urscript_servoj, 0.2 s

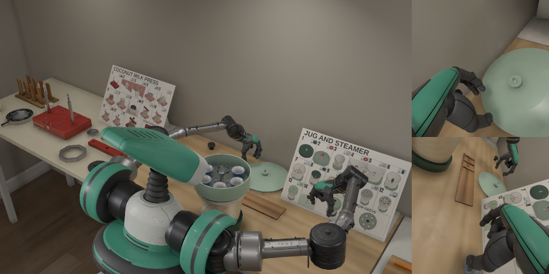R joints 114 62 -102 77 127 -70 -60, 576 -308 125, -1 0 -100, 36 93 0, 41, tips 15 9 124, 15 85 126, 6 44 74, -10 40 66, -21 39 59. L joints 105 15 -104 44 94 -48 13, 756 96 74, -1 0 -100, -95 31 0, 43, tips 15 -18 124, 24 -75 126, 6 -76 125, -10 -40 66, -22 -39 60. Torso joints 178. Base. Camera -666 -752 1234, 67 51 -54, 60 -80 -2
servoj([1.9900, 1.0823, -1.7779, 1.3486, 2.2215, -1.2191, -1.0413]) # right
rq_move(146) # right
set_thumb([0.015, 0.009, 0.124]) # right
set_index([0.015, 0.085, 0.126]) # right
set_middle([0.006, 0.044, 0.074]) # right
set_ring([-0.010, 0.040, 0.066]) # right
set_little([-0.021, 0.039, 0.059]) # right
servoj([1.8395, 0.2609, -1.8083, 0.7617, 1.6365, -0.8299, 0.2314]) # left
rq_move(140) # left
set_thumb([0.015, -0.018, 0.124]) # left
set_index([0.024, -0.075, 0.126]) # left
set_middle([0.006, -0.076, 0.125]) # left
set_ring([-0.010, -0.040, 0.066]) # left
set_little([-0.022, -0.039, 0.060]) # left
set_torso([0.178])
set_base([0.000, 0.000, 0.0000])

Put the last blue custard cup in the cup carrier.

servoj([1.8806, 0.9961, -1.7569, 1.1343, 2.2564, -1.2211, -1.1960]) # right
rq_move(145) # right
set_index([0.015, 0.086, 0.126]) # right
set_index([0.024, -0.076, 0.126]) # left
set_ring([-0.010, -0.040, 0.065]) # left
set_little([-0.021, -0.039, 0.060]) # left
set_base([0.000, 0.000, -0.0001])
